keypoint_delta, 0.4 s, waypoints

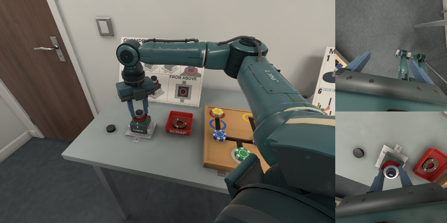R -104 333 422, 0 100 0, 88 0 48, 39. L -495 202 -55, 0 100 0, 79 0 61, 110. Base. Head -37 38. Camera 1275, 0 62 79, 100 0 0

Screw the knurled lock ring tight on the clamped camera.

R499501500510501546494500454 L500501500 B500500500 E501500
